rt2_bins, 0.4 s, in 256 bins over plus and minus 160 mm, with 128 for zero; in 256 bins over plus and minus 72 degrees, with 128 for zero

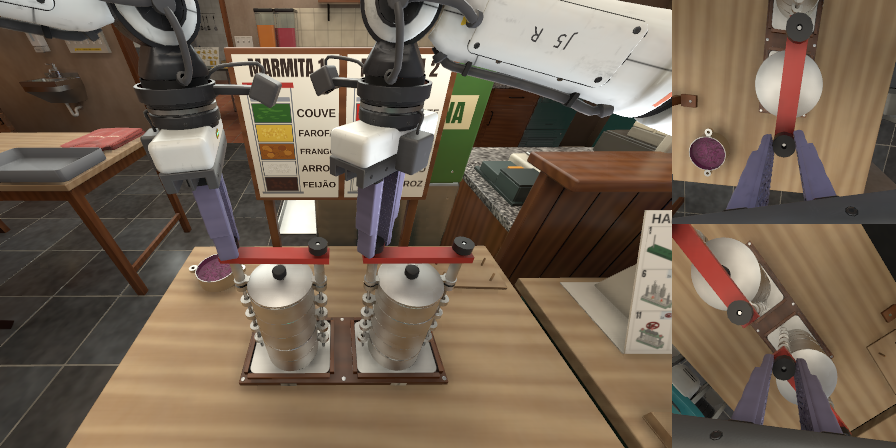R 433 -56 307, 0 0 -100, 70 -71 0, 27. L 432 153 305, 0 0 -100, -96 -26 0, 26. Base. Head 0 37. Camera 157 0 547, 80 0 -61, 0 -100 0

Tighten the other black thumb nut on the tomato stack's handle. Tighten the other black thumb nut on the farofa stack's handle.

0 128 128 127 128 128 95 222 128 128 127 128 128 95 220 128 128 128 128 128
